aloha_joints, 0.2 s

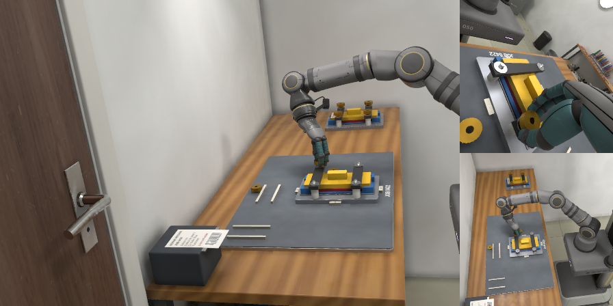R joints 36 50 34 58 5 99 -124, 496 -73 836, 0 0 -100, -44 90 0, 25, tips 13 19 104, 20 57 105, 6 57 105. Torso joints 389. Base. Camera 285 1287 1338, 30 -90 -31, -95 -27 -14
[0.626, 0.879, 0.599, 1.011, 0.081, 1.736, -2.156, 0.32, 0.013, 0.019, 0.104, 0.020, 0.057, 0.105, 0.006, 0.057, 0.105, 0.389, 0.000, 0.000, 0.000]

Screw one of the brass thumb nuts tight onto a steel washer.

[0.735, 0.738, 0.585, 1.242, 0.229, 1.482, -1.945, 0.10, 0.014, 0.033, 0.102, 0.019, 0.051, 0.104, 0.005, 0.050, 0.103, 0.389, 0.000, 0.000, 0.000]
